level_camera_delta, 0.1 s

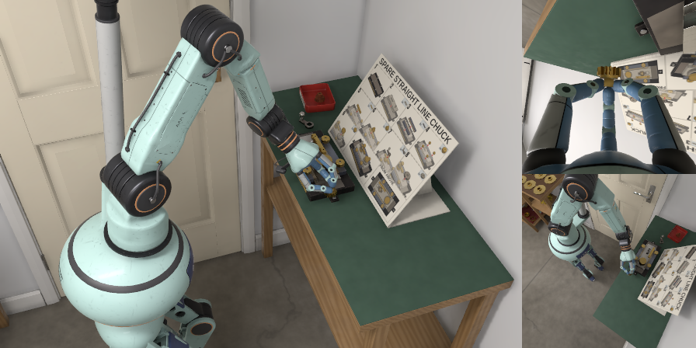R 181 1111 1099, 70 63 -34, 63 -33 71, 4, tips 0 -15 145, 10 7 145, -2 1 140. Base. Camera 1215, 0 70 72, 100 1 0

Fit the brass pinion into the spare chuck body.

R493490542499481500497t500511494i489488491m503499499 B500500500
